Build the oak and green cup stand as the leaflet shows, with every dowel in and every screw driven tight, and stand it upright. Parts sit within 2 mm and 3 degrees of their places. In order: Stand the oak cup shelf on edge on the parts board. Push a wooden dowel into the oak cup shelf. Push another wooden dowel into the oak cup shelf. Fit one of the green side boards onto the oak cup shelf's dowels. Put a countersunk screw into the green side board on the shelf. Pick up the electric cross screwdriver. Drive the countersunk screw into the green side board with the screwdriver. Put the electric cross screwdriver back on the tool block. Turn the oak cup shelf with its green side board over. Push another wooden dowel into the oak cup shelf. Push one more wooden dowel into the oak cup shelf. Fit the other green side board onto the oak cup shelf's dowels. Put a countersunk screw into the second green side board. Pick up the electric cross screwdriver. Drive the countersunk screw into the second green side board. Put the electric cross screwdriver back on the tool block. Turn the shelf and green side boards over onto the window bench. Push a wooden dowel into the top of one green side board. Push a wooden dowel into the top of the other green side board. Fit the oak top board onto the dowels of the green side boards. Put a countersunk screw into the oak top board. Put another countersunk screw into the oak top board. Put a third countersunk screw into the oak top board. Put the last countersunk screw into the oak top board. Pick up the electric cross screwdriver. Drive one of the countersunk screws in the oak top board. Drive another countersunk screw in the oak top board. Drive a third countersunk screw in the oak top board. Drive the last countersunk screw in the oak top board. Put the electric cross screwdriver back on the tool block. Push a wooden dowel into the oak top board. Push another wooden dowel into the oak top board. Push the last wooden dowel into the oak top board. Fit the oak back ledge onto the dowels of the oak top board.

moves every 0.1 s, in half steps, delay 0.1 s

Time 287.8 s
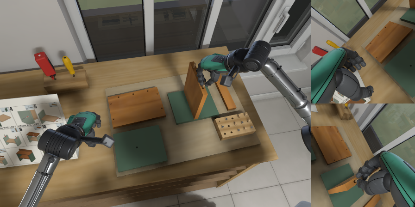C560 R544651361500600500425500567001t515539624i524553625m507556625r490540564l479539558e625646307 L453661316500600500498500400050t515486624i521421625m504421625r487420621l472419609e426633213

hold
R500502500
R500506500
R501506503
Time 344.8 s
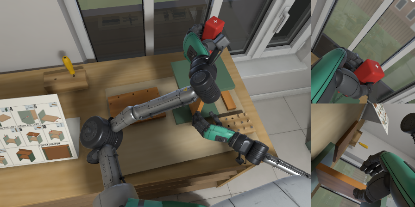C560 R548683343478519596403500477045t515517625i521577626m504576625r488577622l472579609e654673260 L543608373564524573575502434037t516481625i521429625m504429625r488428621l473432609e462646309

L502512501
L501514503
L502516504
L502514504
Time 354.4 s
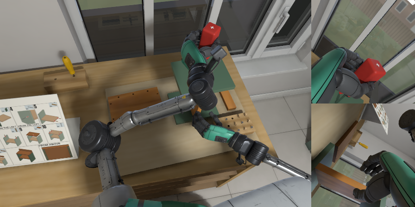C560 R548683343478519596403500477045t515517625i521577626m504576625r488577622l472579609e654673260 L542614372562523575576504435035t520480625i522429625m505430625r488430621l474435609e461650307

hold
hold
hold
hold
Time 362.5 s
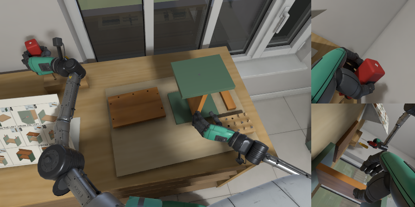C560 R548683344478519596403500477045t515517625i521577626m504576625r488577622l472579609e654673260 L385657400451528583587509548037t520481625i520429626m504430625r487431621l473435609e436652289

L501516498
L501516498
L501508498
hold
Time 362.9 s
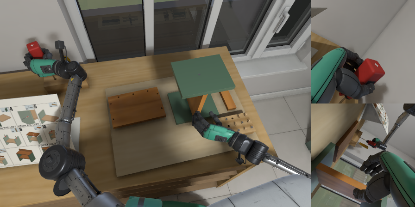C560 R548683344478519596403500477045t515517625i521577626m504576625r488577622l472579609e654673260 L385660400451528583587510548037t519481625i520429626m504430625r487431621l473435609e436653289

hold
L501510498
L500526500
L500538500
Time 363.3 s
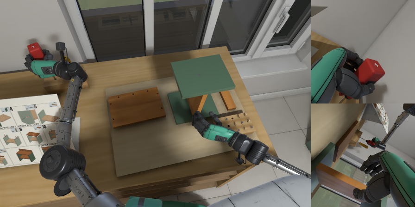C560 R548683344478519596403500477045t515517625i521577626m504576625r488577622l472579609e654673260 L385662400451528583587510548037t519481625i520429626m504430625r487431621l473435609e436653289

L501538498e503506502
L501536498
L499530497500498500500
L501526498
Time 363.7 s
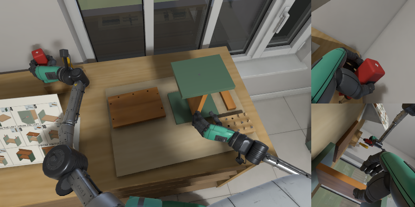C560 R548683344478519596403500477045t515517625i521577626m504576625r488577622l472579609e654673260 L385671400451528583587510548037t520481625i520429626m504430625r487431621l473435609e437655289

L501518498t501487498i501507498m500504498r500501500
Lt500496500i500502500m500501500r500501500
Lt500501500i500499500m500499500r500499500l500499500
Lt500501500i500499500m500498500r500498500l500498500
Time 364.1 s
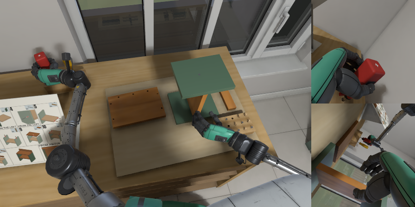C560 R548683344478519596403500477045t515517625i521577626m504576625r488577622l472579609e654673260 L385674400451528582587510549038t520483625i521429626m504430625r487431621l473435609e438657290

L500498500t500501500i500498500m500498500r500497500l500497500
Lt500502500i500497500m500497500r500497500l500497500
Lt500505500i500494500m500493500r500493500l500493500
Lt498505500i500493500m500492500r500491500l500487500
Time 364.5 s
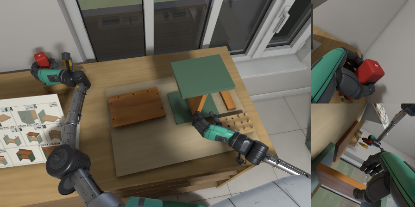C560 R548683344478519596403500477045t515517625i521577626m504576625r488577622l472579609e654673260 L385674400451528583587510549044t519485625i520426626m504427625r487428621l473432609e439657290

Lt497502500l500488500
Ll500491500
Lt498499500
hold
hold
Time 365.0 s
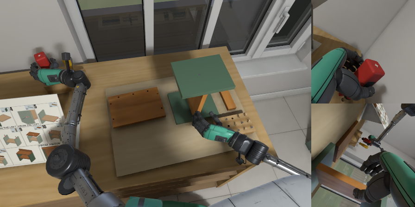C560 R548683344478519596403500477045t515517625i521577626m504576625r488577622l472579609e654673260 L385674400451528582587510549053t516488625i520420626m504420625r487420621l473417610e439657290

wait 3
L500500500
Lt499499500
hold
hold
L516490475
L535482451499504502500
L546482444494512506500
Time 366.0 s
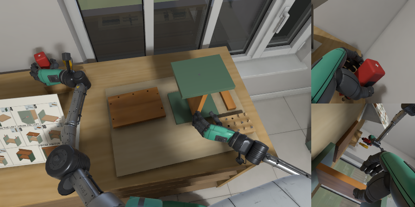C560 R548683344478519596403500477045t515517625i521577626m504576625r488577622l472579609e654673260 L386674399451528582587510549052t515487625i520420626m504420625r487420621l473417610e437657288

L554486454486520510500
L562492467478528515500
L569498476476536518500
L569500478474540518500
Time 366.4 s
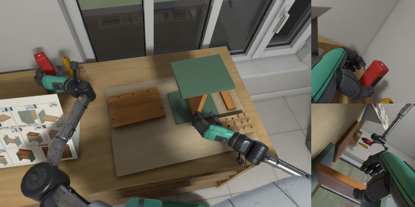C560 R548683343477519596403500477045t515517625i521577626m504576625r488577622l472579609e654673260 L397671389459532586591519536052t515487625i520420626m504420625r487420621l473417610e426653275

L570500477474542518500
L573500476474542518500
L572500478474540518500
L571500480472540520500
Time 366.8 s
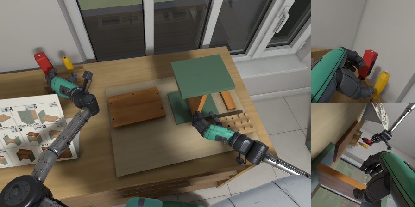C560 R548683343478519596403500477045t515517625i521577626m504576625r488577622l472579609e654673260 L413671384479544587593535504052t515487625i520420626m504420625r487420621l473417610e420646264

L573500481472542520500
L574500479474542518500
L571500480474540518500
L568498480474540518500
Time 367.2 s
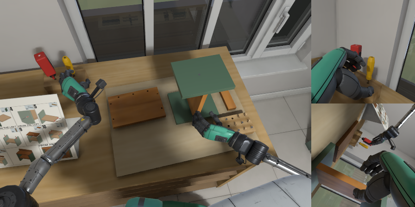C560 R548683344478519596403500477045t515517625i521577626m504576625r488577622l472579609e654673260 L428672380496559581584546471052t515487625i520420626m504420625r487420621l473417610e417639257

L566498479474540518500
L562498478474540518500
L559498479475540517500
L556498477475542517500
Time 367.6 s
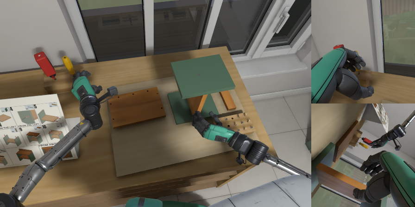C560 R548683344478519596403500477045t515517625i521577626m504576625r488577622l472579609e654673260 L443673375508573568565548440052t515487625i520420626m504420625r487420621l473417610e416633252

L554498476474542518500
L551498476474540518500e498496492
L551498476474540518500
L553498477475540520500
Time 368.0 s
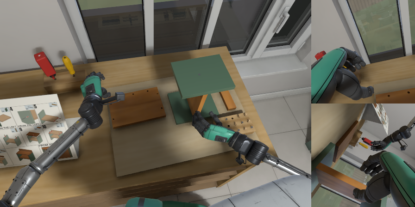C560 R548683343478519596403500477045t515517625i521577626m504576625r488577622l472579609e654673260 L454673369515586549538541417052t515487625i520420626m504420625r487420621l473417610e416630250

L551502476474540518500
L551502476474540518500
L551500476474540518500
L554500476474542518500
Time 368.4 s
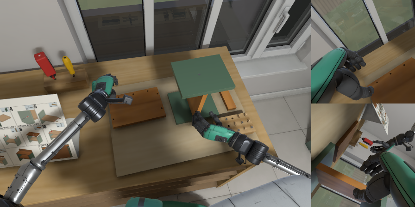C560 R548683343478519596403500477045t515517625i521577626m504576625r488577622l472579609e654673260 L464673364514594531511530405052t515487625i520420626m504420625r487420621l473417610e416632252

L554500476474542518500
L553500475474542518500
L549502477475538520500
L530500486485524512500
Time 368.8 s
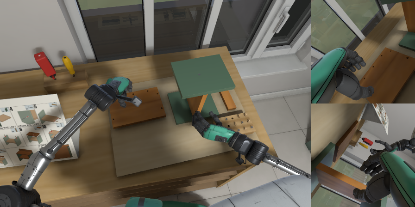C560 R548683343478519596403500477045t515517625i521577626m504576625r488577622l472579609e654673260 L476674358505600507476508403052t515487625i520420626m504420625r487420621l473417610e418639261

L513500494
hold
L498500499500500500500
hold
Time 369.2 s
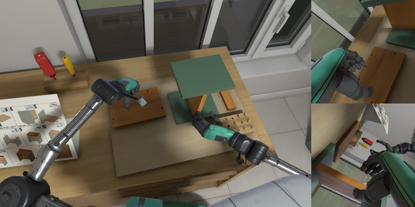C560 R548683344478519596403500477045t515517625i521577626m504576625r488577622l472579609e654673260 L480674356500600500466500406052t515487625i520420626m504420625r487420621l473417610e420642266

hold
hold
hold
R496494524496500499500t500505500i500495500m500495500r500495500l500495500
R492490552491500499500
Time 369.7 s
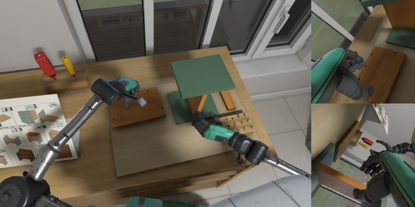C560 R548683344478519596403500477045t515517625i521577626m504576625r488577622l472579609e654673260 L479674356500600500466500406052t515487625i520420626m504420625r487420621l473417610e420642266

R488496569491500499500t500501500i500499500m500499500
R487510568t501510498i500494499m500498499
R486514565t500502500i500499500m500499500
R488514559t500506499i500495499m500498500 L501498498
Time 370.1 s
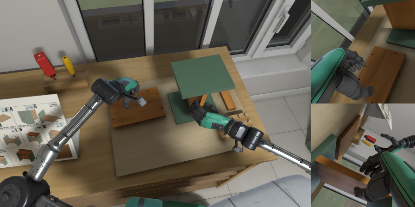C560 R546683354478524595403500477037t515520625i521573626m504573625r488572622l472574609e650669271 L479674356500600500466500406052t515487625i520420626m504420625r487420621l473417610e420642266

R489510550t499497500i500501500
R491510539t500501500i500498500m500498500r500497500l500497500
R495506523t500502500i500497500m500496500r500494500l500495500
R500502507m500496500l500495500
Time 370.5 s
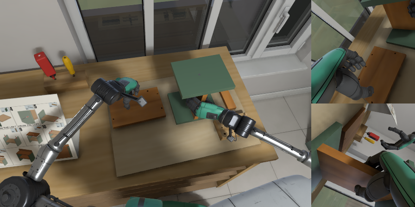C560 R543686366478524594403500477030t515525624i521569625m504571625r488572622l472574609e645666278 L480674356500600500466500406052t515487625i520420626m504420625r487420621l473417610e420642266

Rt500503500i500496500m500496500r500494500l500495500
Rt500503500i501496500m500496500r500494500l500495500
Rm500496500r500494500l500495500
Rt500503500i500496500m500496500r500499500l500495500
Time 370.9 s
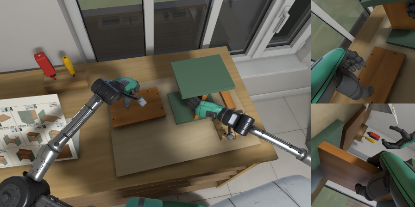C560 R543686368478524594403500477022t515528624i521565625m504566625r488564622l472567609e645666279 L480674356500600500466500406052t515487625i520420626m504420625r487420621l473417610e420642266

Ri500496500m500495500r500500499l500495500
Rt500503500i500498500m500495500l500495500
Rt500503501i500501500m500501500l500499500
Rt500501501
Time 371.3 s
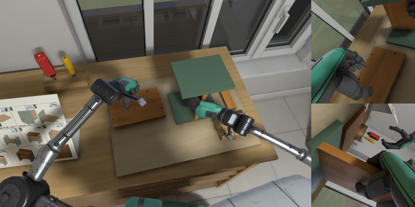C560 R542686368477524594403500477016t515531624i521562626m504562626r488563622l472561609e645666279 L479674356500600500466500406052t515487625i520420626m504420625r487420621l473417610e420642266

Rt501515495i499490497m500494498r500498500l501498500
Rt503531485i499481493m500488495r500496499l501497499
Rt506541476i499474489m501485494r500494498l501496499
R502496501i499476489r501494498l501496499
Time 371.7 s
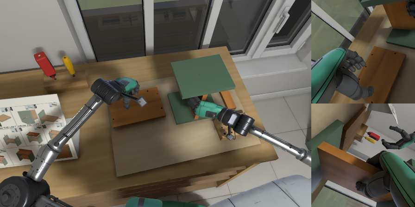C560 R543686368478524594403500477013t515534624i521561625m504562625r488562621l472561610e645666279 L479674356500600500466500406052t515487625i520420626m504420625r487420621l473417610e420642266

R502486501i500476489m501486494
R500472500i501475489
R498460499t505540477
R498454496l500497499
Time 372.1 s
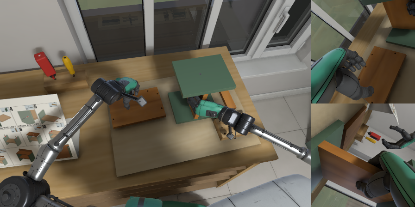C560 R543685368478525594403501477011t517534623i518561625m504561625r488561621l473560609e645665279 L480674356500600500466500406052t515487625i520420626m504420625r487420621l473417610e420642266

R501450496
R501444496t499538479i499473488l500499500
R499442497502500497500
R502442497504500491500t495537479i499472487r500498500
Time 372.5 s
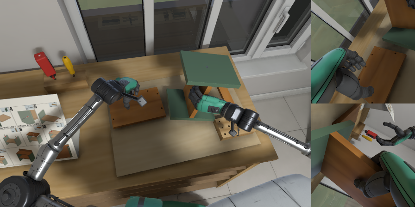C560 R543676368478525594403500477009t523536623i521563626m504559625r488557620l473557608e647660281 L480674356500600500466500406052t515487625i520420626m504420625r487420621l473417610e420642266

R507448497510498478500
R509456497513496466500t491536479i499471486l500499500
R511466495514494457500t490536479r500498500
R515470495515494452500
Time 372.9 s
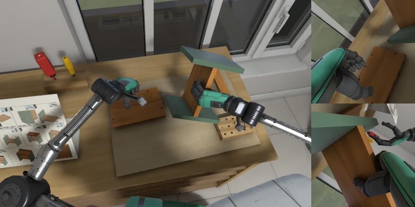C560 R544668368480523595404512476007t526537622i519563626m504557624r488555620l473557609e648648284 L480674356500600500466500406052t515487625i520420626m504420625r487420621l473417610e420642266

R519474496516494451500t488535480i500470486
R520478494516494451500t488535480r500498500l500499500
R523484494516496451500
R525486495516496451500t487535480
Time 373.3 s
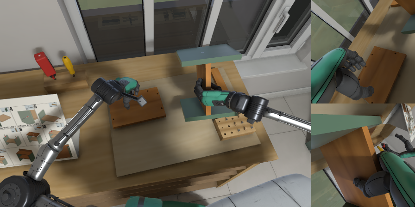C560 R548663367483519597417550476008t525537623i520563626m504558625r488554620l473556609e647634286 L480674356500600500466500406052t515487625i520420626m504420625r487420621l473417610e420642266

R528488494516494451500r500497499
R528490494516494451500
R530494494516494451500
R533496493517496452500e494468498
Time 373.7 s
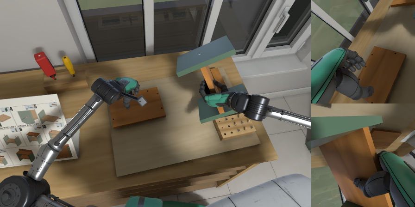C560 R553662367485514598441578480008t524538623i521564626m504558625r488553620l473555609e646626286 L480674356500600500466500406052t515487625i520420626m504420625r487420621l473417610e420642266

R536498493516496451500e494468498
R538500494517494449500e495472497
R540504493517494449500e495476497
R542506491516496451500i499468485m501488494r500496498
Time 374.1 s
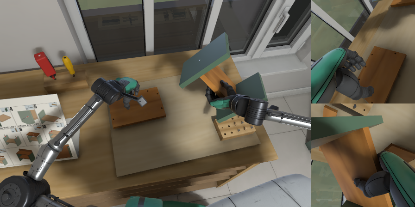C560 R561662366485508599473595488009t523538623i520564626m504559625r488553620l473555609e646620285 L480674356500600500466500406052t515487625i520420626m504420625r487420621l473417610e420642266

R544508491516496451500
R549512491516496451500
R559514491518496450500
R562516490516496453500
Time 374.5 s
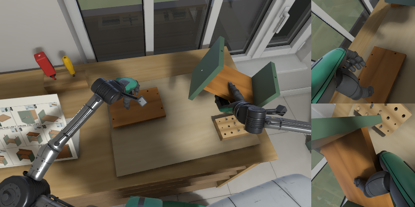C560 R570665365483503598508600498009t523538623i520564626m504559625r487553620l473555609e646617284 L480674356500600500466500406052t515487625i520420626m504420625r487420621l473417610e420642266

R542510491510498471500
R515498495
hold
hold
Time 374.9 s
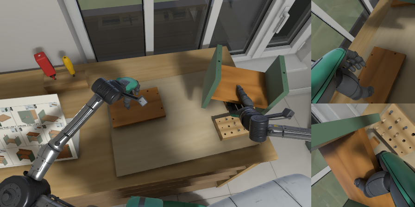C560 R579668363481500598529595506009t522537623i520564626m504559625r487554620l473555609e648617282 L480674356500600500466500406052t515487625i520420626m504420625r487420621l473417610e420642266

R498494499503500499500
R501494498504500498500
R501494498 B497501503
B486502513
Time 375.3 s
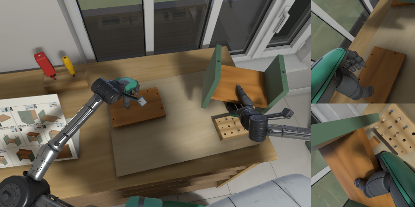C560 R579668364481500598530595506009t522537623i520564626m504559625r487554620l473555609e648617282 L480674356500600500466500406052t515487625i520420626m504420625r487420621l473417610e420642266

B472504527
R493488486 B458506541
B448507551
B441507557
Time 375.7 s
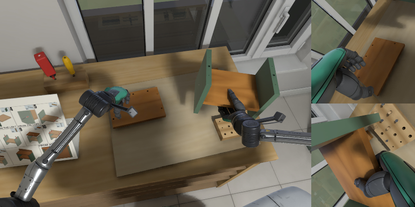C560 R567669357474500597529595508009t522537623i520564626m504559625r487554620l473555609e641617279 L469674342500600499472499404052t515487625i520420626m504420625r487420621l473417610e415642247

B440507559
Rm501488494r502494498 B443506556
B451506549
B461505539
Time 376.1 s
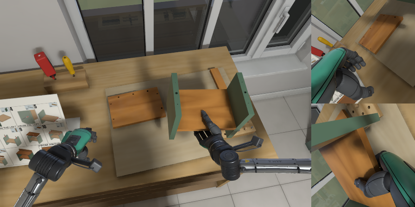C560 R542668336460499592528595513009t522537623i520564626m504559625r487554620l473555609e627617271 L448674307500600500487500401052t515487625i520420626m504420625r487420621l473417610e409642201

B475504526
B489502511
hold
hold
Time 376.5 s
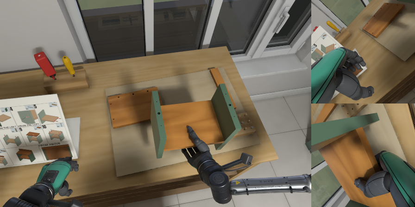C560 R529667320451499587526595516009t522537623i520564626m505559625r489554621l473555609e620617266 L437673282500600501497501400052t515487625i520420626m504420625r487420621l473417610e409642180

hold
hold
hold
hold
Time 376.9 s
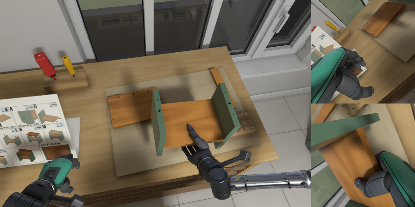C560 R529668322452500588526595515009t522537623i520564626m505559625r489554621l473555609e620617266 L438674284500600500497500400052t515487625i520420626m504420625r487420621l473417610e409642180

hold
R502500501
R501520498502494497500i499469486m500489495r500494497
R502542494503490495500
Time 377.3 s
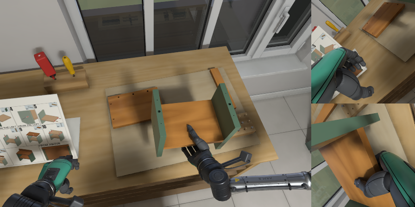C560 R529668322452500588526595515009t522537623i520564626m505559625r489554621l473555609e620617266 L438674284500600500497500400052t515487625i520420626m504420625r487420621l473417610e409642180

R503554492502490494500
R503552495502490494500
R501548498503492495500
R501544498
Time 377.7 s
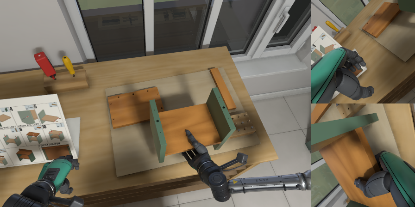C560 R529679321446502584529594517009t521537623i520564626m504559625r488554620l473555609e621622267 L438674284500600500497500400052t515487625i520420626m504420625r487420621l473417610e409642180

R501540496503498499500
R501532496
R502518497
hold
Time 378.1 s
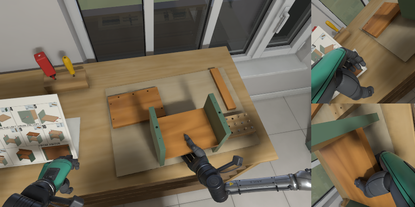C560 R529689321444502583530594518009t521537623i520564626m504559625r488554620l473555609e619627269 L438674284500600500497500400052t515487625i520420626m504420625r487420621l473417610e409642180

hold
hold
hold
hold
R499492497
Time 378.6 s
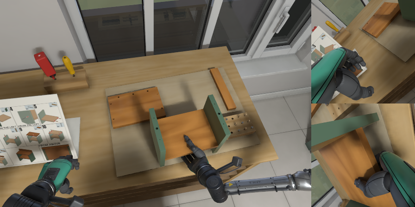C560 R530690321444502583530594518009t521537623i520564626m504559625r488554620l473555609e619627269 L438674284500600500497500400052t515487625i520420626m504420625r487420621l473417610e409642180

R499492494
hold
hold
hold
R497506498502502501500
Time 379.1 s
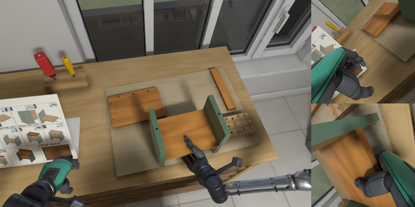C560 R529690321444502583530594518009t521537623i520564626m504559625r488554620l473555609e619627269 L438674284500600500497500400052t515487625i520420626m504420625r487420621l473417610e409642180

R494516498502504504500
R494518498
R497510501
R499506497
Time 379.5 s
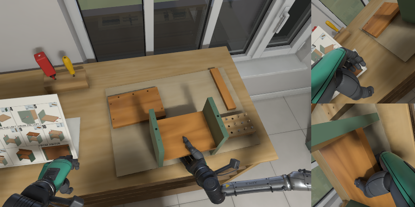C560 R528693321445501584528594517009t521537623i520564626m504559625r488554620l473555609e617630270 L438674284500600500497500400052t515487625i520420626m504420625r487420621l473417610e409642180

R502506497500500500500t496528487i500476491m501491497r501495498
R502506497t496510497i500492498m500497499r500498499
Rt499500500i499501500m500501500r500501500l500501500
Rt499500499i499502500m500502500r500502500l500502500
